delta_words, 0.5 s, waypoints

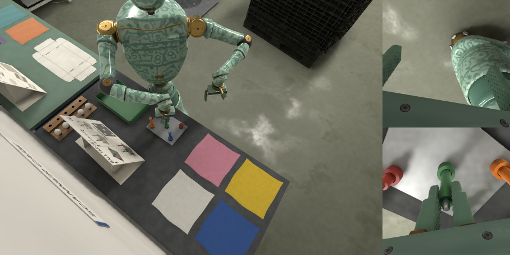R -112 1129 653, -1 100 1, -98 -1 -17, 15. L 199 1127 829, 0 100 0, -99 0 -16, 110. Base. Camera 1227, 3 88 47, 100 -4 0

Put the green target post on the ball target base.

R down 11 away 1 close 15 L right 0 B500500500
